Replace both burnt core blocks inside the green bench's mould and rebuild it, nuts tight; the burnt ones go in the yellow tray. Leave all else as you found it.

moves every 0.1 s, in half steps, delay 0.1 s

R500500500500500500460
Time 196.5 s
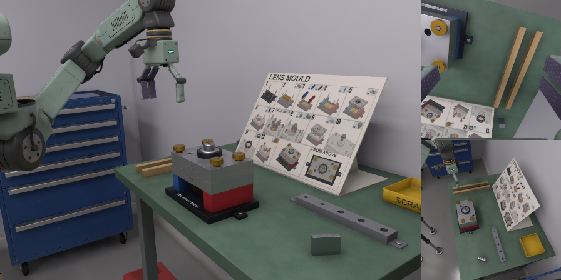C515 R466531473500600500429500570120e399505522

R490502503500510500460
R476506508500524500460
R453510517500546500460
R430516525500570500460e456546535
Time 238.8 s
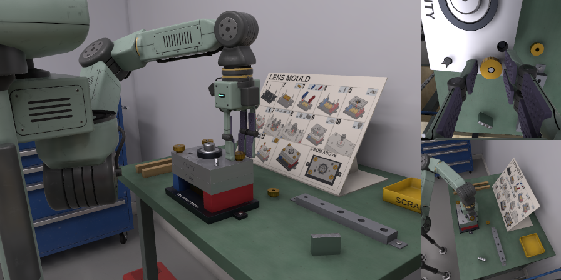C515 R510554429500600500579500561034e431507470

R500500500500550500500
R502500500500596500500e537562535
R502502500500620500500
R500502500500626500500e538560527
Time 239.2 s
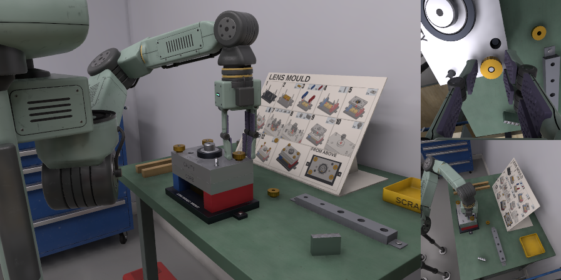C515 R511554429500600500600500510034e437517476

R500500500500626500500e519528513
R500500500500624500500e508506501
R500500500500626500500e504502500
R500500500500624500500e502502500
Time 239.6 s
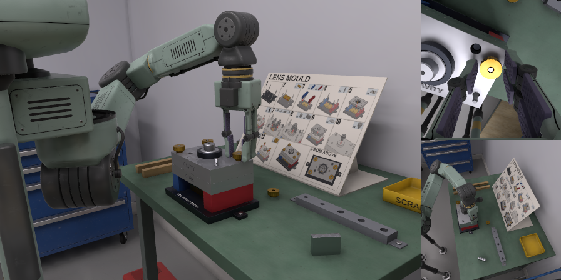C515 R511554429500600500570500428034e440521478

R500500500500626500500e500498500
R500500500500622500500e498496498
R500500500500624500500e498496498
R500500500500626500500e498496498
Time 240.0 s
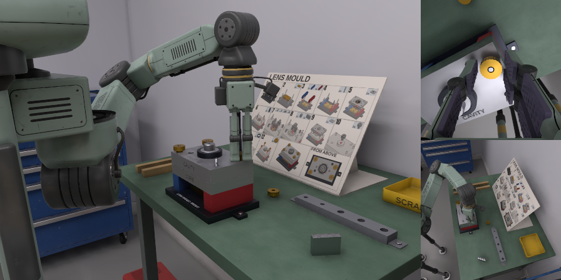C515 R511554429500600500487500401034e440521477

R500500500500626500500e500498500
R500500500500624500500e502504502
R500500500500626500500e506510504
R500500500500626500500e504508504
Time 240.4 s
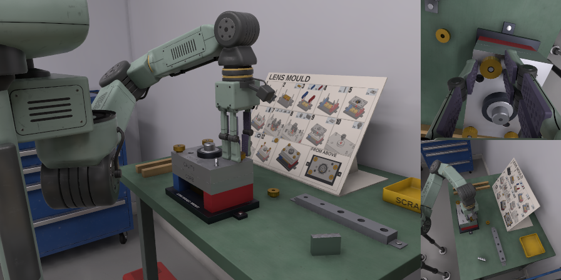C515 R511554429500600500414500449034e440521478

R500500500500626500500e500500500
R500500500500624500500e498496498
R500500500500624500500e500500500
R500500500500624500500e504502500
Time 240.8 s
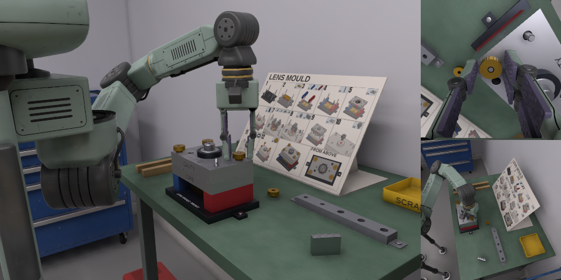C515 R511554429500600500407500536034e440522478

R500500500500624502500e502502502
R500500500500614502489e500498500
R500500500500574500500e498498500
R500500500500530500500
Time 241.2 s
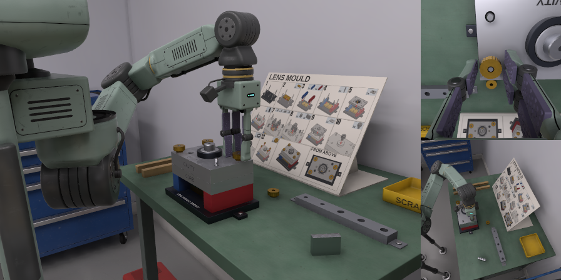C515 R511554429500600500457500590031e441522478

hold
R500500500500500500494
hold
R500500500500492500500
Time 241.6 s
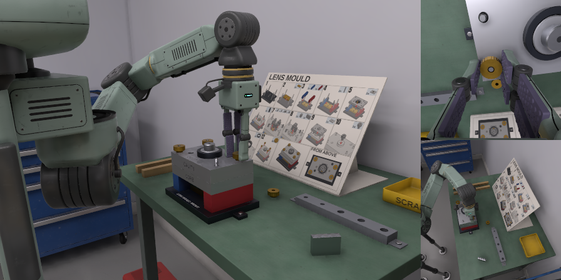C515 R511554429500600500459500591026e441522478

R500500500500450500500
R500500500500404500500e460440473
R498500500500380500500
R498500500500374500500e474462480
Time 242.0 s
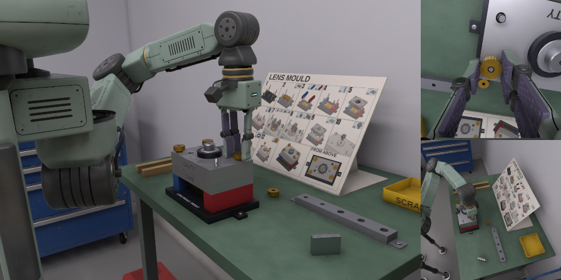C515 R511554429500600500417500555026e434512473

R498500500500376500500e496492496
R500500500500374500500e502500500
R500500500500376500500e500500500
R500500500500378500500e500502500
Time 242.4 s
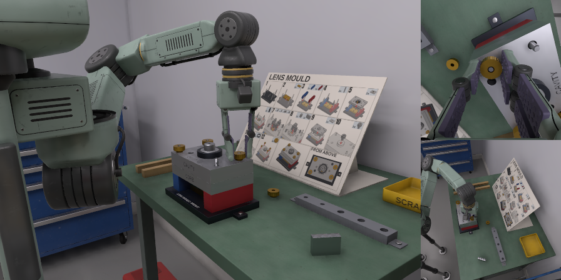C515 R511554429500600500405500469026e434511473

R500500500500376500500e500500500
R500500500500374500500e500500500
R500500500500374500500e500498498
R500500500500374500500e504504502
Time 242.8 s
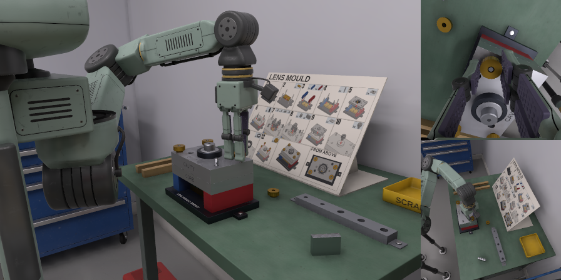C515 R511554429500600500465500406026e433511473

R500500500500376500500e506504502
R500500500500376500500e500500500
R500500500500374500500e498496498
R500500500500374500500e498494496
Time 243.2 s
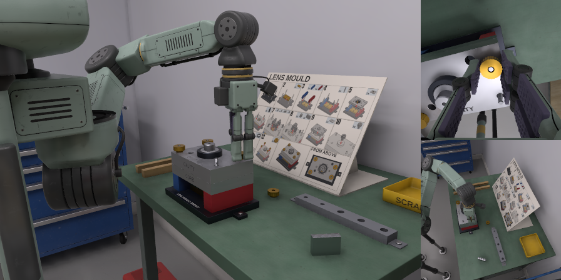C515 R511554429500600500552500415026e434511473

R500500500500376500500e500496498
R500500500500376500500e500500500
R500500500500374500500e502500500
R500500500500374500500e504504502
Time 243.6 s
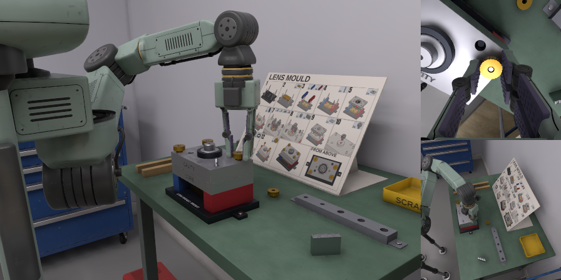C515 R511554429500600500599500488026e433510473

R500500500500376500500e491482489
R500500500500384500500e482468479
R500500500500426502500
hold
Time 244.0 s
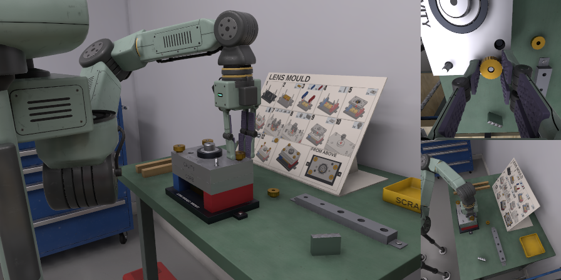C515 R511554429500600500580500559026e431506470

hold
R500500500500500500500
hold
R500500500500500500510
R500500500500500500508
hold
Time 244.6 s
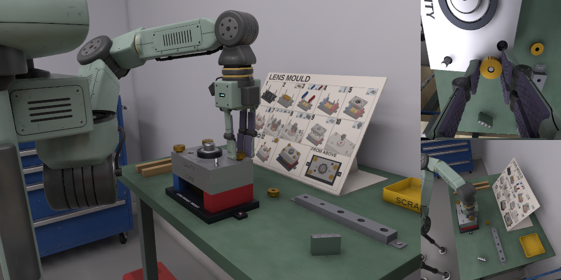C515 R511554429500600500579500561028e431505469

hold
R500500500500508500500e507512508
R500500500500550500500e520536523
R500500502500596500500
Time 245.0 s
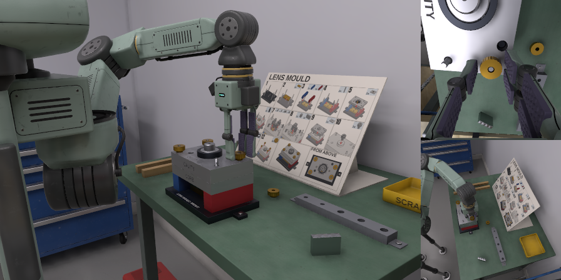C515 R510553429500600500582500557034e432509471

R500500502500622500500
R500500500500624500500
R500502498500626500500e531542518
R500502500500624500500e512514505
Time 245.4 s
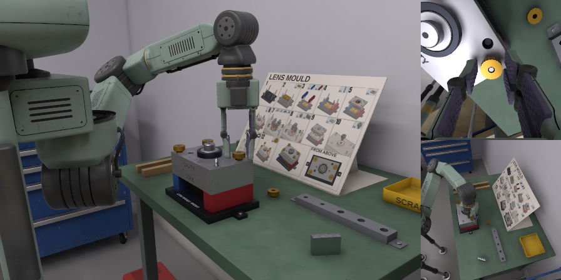C515 R510553429500600500597499476034e440521478

R500500500500626500500e502500500
R500500500500626500500e500496498
R500500500500622500500e498494498
R500500500500626500500e498496498
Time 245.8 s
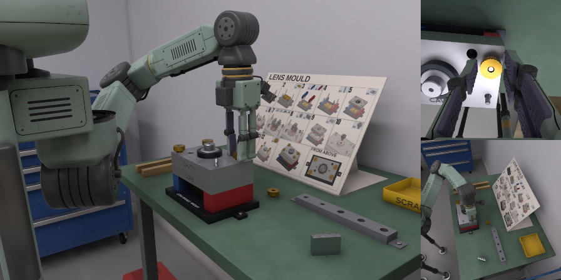C515 R511554429500600500541500409034e440521478

R500500500500624500500e500500500
R500500500500624500500e502502500
R500500500500626500500e502504502
R500500500500626500500e500500500
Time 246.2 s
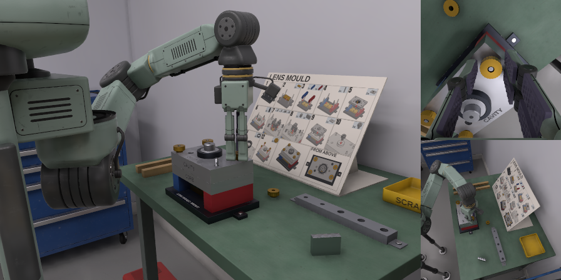C515 R511554429500600500455500411034e440521478

R500500500500624500500e498498500
R500500500500626500500e498496498
R500500500498626500500e498498498
R500500500498624500500e500498498
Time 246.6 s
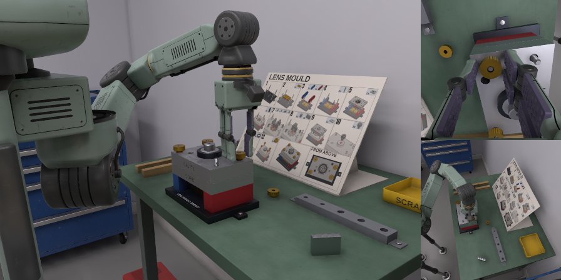C515 R511554429500600500402500481034e440521478

R500500500500624500500e500500500
R500500500500622500500e502502502
R500500500500624500500e502504502
R500500500500616500489e500500500
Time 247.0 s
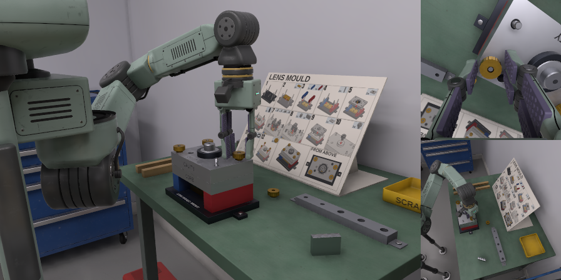C515 R511553429500600500423500564034e440521478

R500500500500576500500e498496498
R500500500500528500500
hold
R500500500500500500494
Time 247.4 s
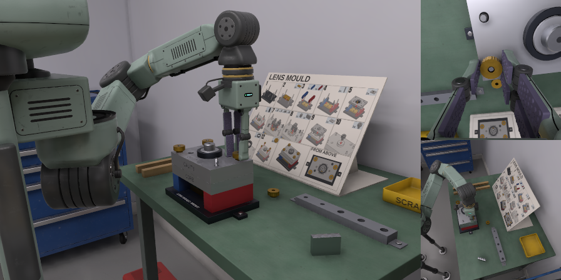C515 R511553429500600500459500591026e440521478

hold
R500500500500492500500
R500500502500450500500
R498500502500404500500
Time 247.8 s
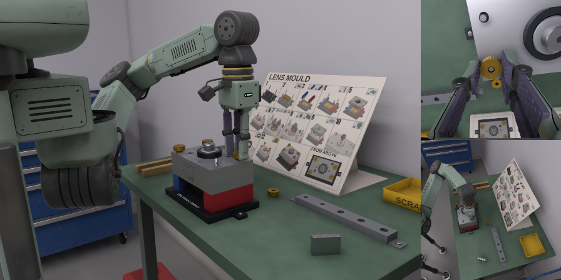C515 R511553429500600500454500589026e439519477

R498500500500380500500
R498500500500374502500e476458478
R498500500500374502500e493484490
R498500500500372502500e498496498
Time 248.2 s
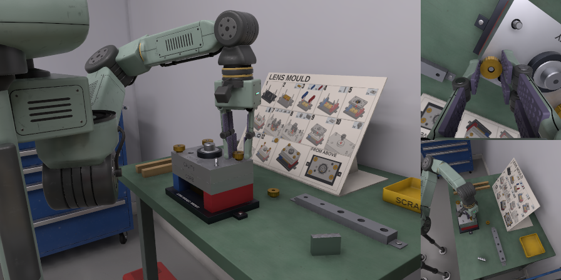C515 R511553429500600500403500524026e433510473

R498500500502376502500e502502502
R498500500502374502500e504502502
R498500500500376500500e502504502
R498500500500374500500e500502502
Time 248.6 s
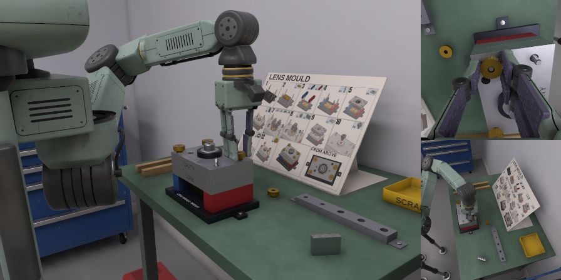C515 R511553429500600500420500440026e434511473

R498500500500374500500e500500500
R500500500500374500500e500498498
R500500500500372500500e500498498
R500500500500376500500e504504502
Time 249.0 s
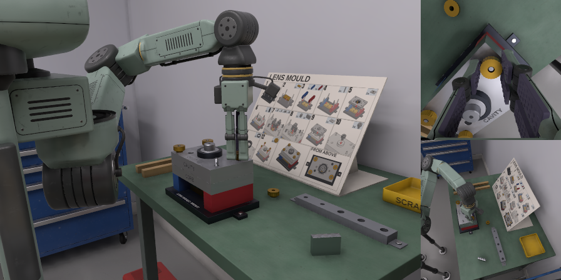C515 R511553429500600500499500400026e433510473

R500500500500378500500e504504502
R500500500500378500500e502500500
R500500500500376500500e498494496
R500500500500374500500e498494496
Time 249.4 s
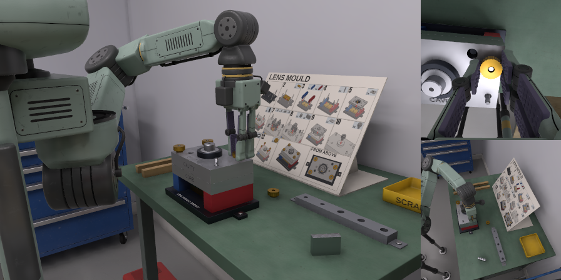C515 R511553429500600500577500436026e433511473

R500500500500374500500e500498498
R500500500500374502500e502498500
R500500500500376502500e491480489
R500500500500384500500e491480487
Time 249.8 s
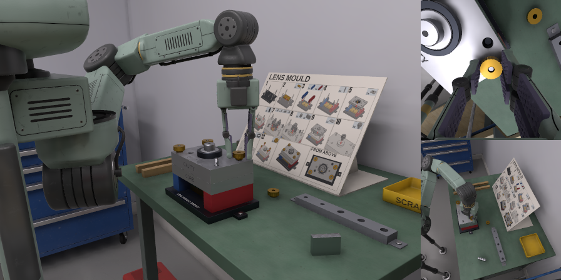C515 R510553429500600500598500522026e432509472

R500500500500426500500
hold
hold
Re504504504
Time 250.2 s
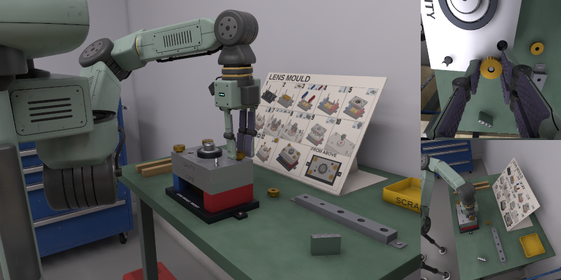C515 R511553429500600500579500561026e431507470

hold
hold
R500500500500500500510
R500500500500500500508
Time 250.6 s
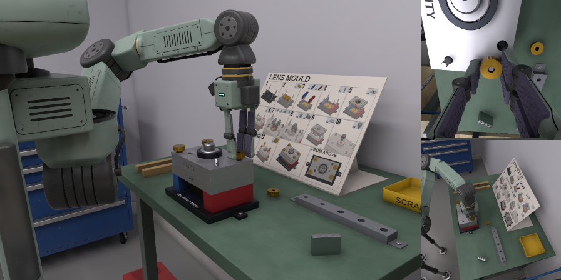C515 R511553429500600500579500561026e432507471

hold
hold
R500500500500508500500
R500500500500550500500
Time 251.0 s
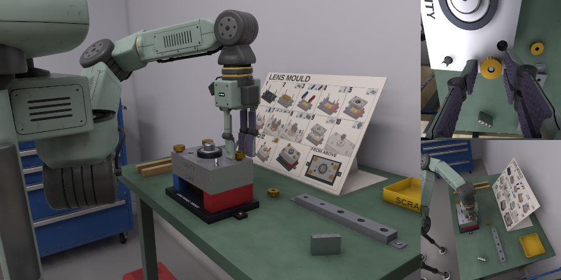C515 R510553429500600500579500561034e432508471

R500500500500596500500e537560533
R500500500500618500500
R502500500500624500500e538556525
R500500500500626500500e521528511
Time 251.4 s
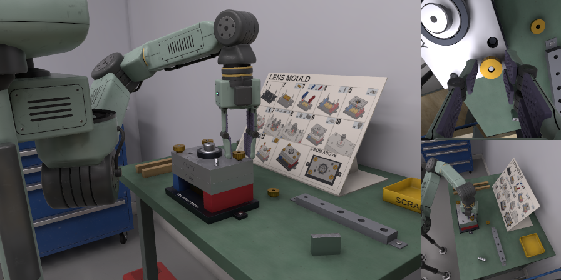C515 R510553429500600499600500497034e439520477

R500500500502622500500e508510503
R500500500500624500500e502502500
R500502500500622500500e502500500
R500500500500622500500e500498500
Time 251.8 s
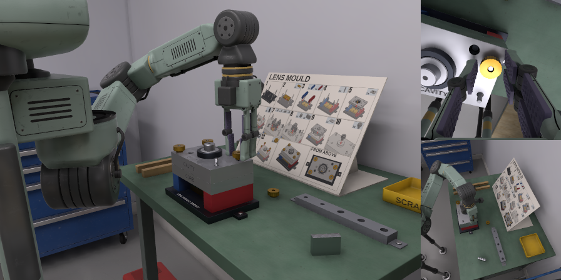C515 R511553429500600500561500420034e440521478

R500500500500626500500e498494498
R500500500500626500500e498496498
R500500500500624500500e498500500
R500500500500624500500e500500500
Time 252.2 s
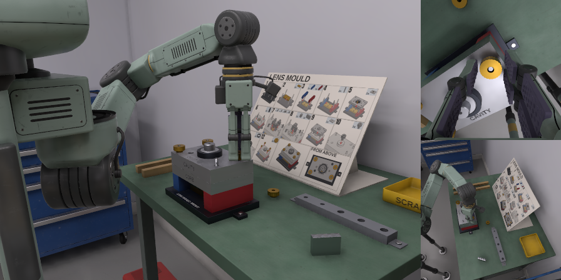C515 R511553429500600500475500403034e440521478

R500500500500624500500e500500500
R500500500500626500500e500504502
R500500500500624500500e500504502
R500500500500626500500e500500500
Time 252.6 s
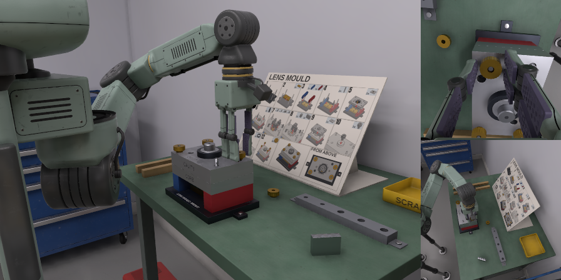C515 R511553429500600500409500459034e440521478

R500500500500624500500e498498500
R500500500500624500500e498496498
R500500500500622502500e500498500
R500500500500624502500e500498500
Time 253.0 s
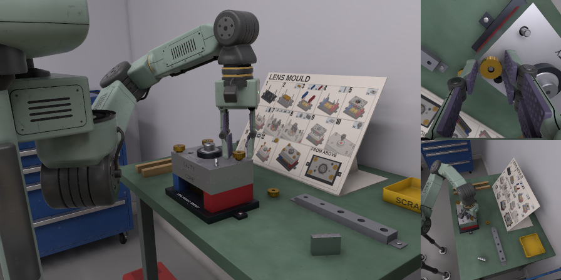C515 R511553429500600500411500546034e440521478

R500500500498618500489e504506502
R500500500498574500500
R500500500500530500500
R500500500
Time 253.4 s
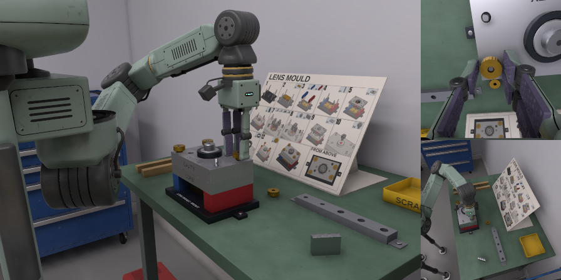C515 R511553429500600499458500591027e441523478

R500500502500500500494
hold
R500500502500490500500
R500500500502448500500
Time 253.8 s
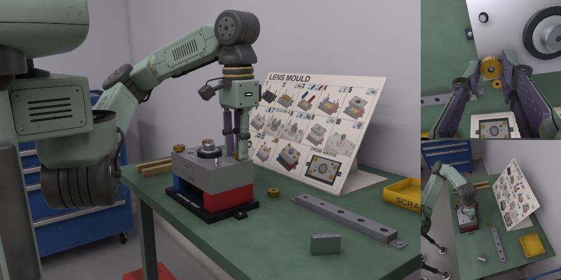C515 R511553429500600500459500591026e441522478

R500500500502404500500e460436473
R500500502500378500500
R498500502500376500500e470454476
R498500502502374500500e489484491
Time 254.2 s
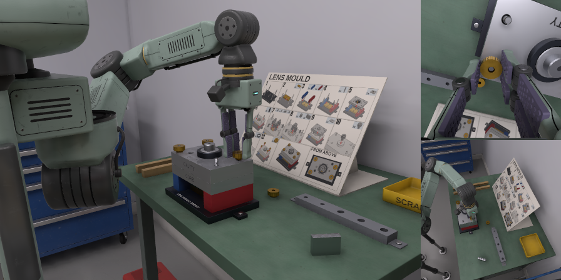C515 R511553429500600499411500545026e434511473

R498500500502376500500e500498498
R498500500500374500500e500502500
R498500500500376500500e500500500
R498500500500374502500e504504502
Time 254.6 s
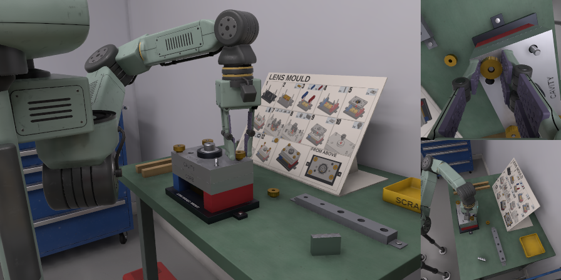C515 R511553429501600500409500459026e434511473

R498500500500374502500e504504502
R498500500500374500500e502502500
R498500500500376500500e498496498
R498500500500376502500e498494496
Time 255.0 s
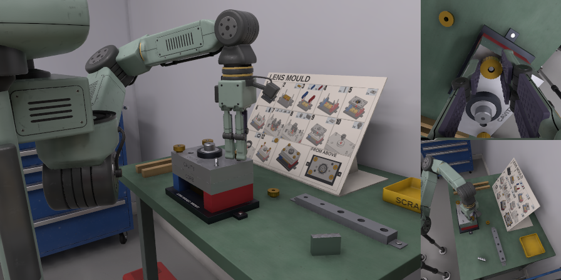C515 R511553429500600500476500403026e434511473

R500500500500374502500e498492496
R500500500500376500500e502502502
R500500500502376500500e504506504
R500500500500374500500e502504502
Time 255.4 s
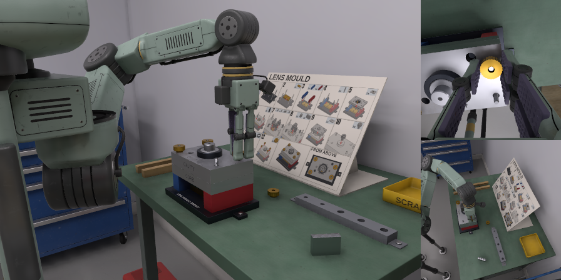C515 R511553429500600500561500421026e434511473

R500500500500376500500e500500500
R500500500500374500500e502500500
R500500500500374500500e502498498
R500500500500376502500e491480489
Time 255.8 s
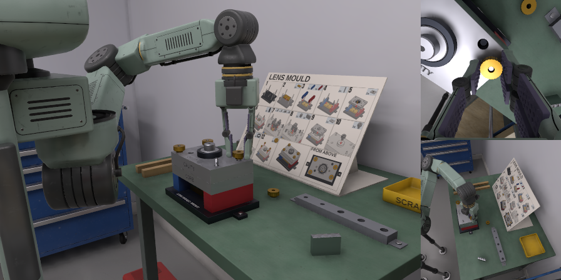C515 R510553429500600500600500499026e433511473

R500500500500382502500
R500500500500424500500
R500500500502470500500
hold
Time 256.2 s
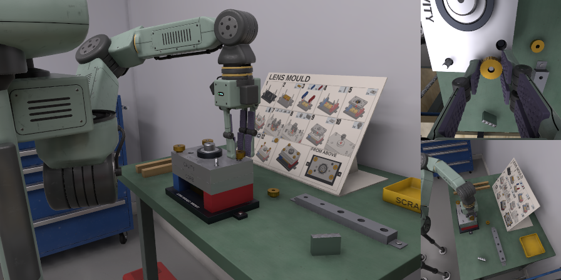C515 R510553429501600500580500561026e430504468

hold
R500500500500500500510
R500500500500500500508
hold
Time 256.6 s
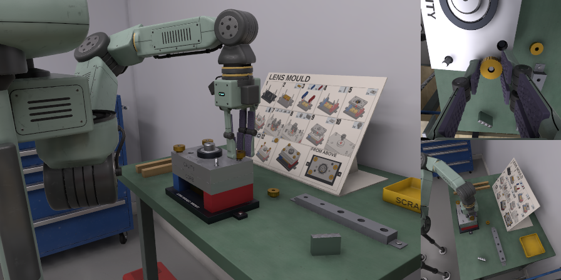C515 R510553429500600500579500561030e430504468

hold
R500500500500508500500e507512508
R500500500500550500500e520538525
R502500500500596500500
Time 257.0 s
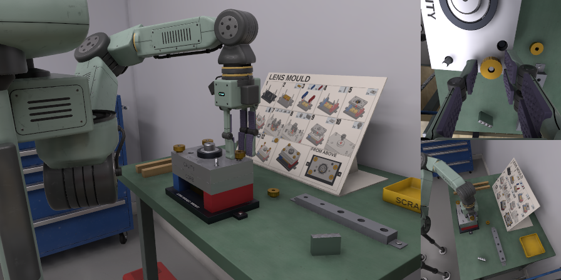C515 R510553429500600500582500557034e432507470

R500500502500618500500
R500500500500624500500e549578539
R500502500500626500500e538556525
R502502500500626500500e519522509
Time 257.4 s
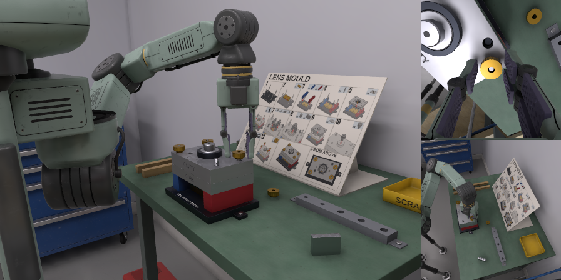C515 R510553429501600500597499476034e440521478

R500500500500626502500e506500500
R498500500500626500500e502502500
R500500500500624500500e502504502
R500500500500624500500e500500500
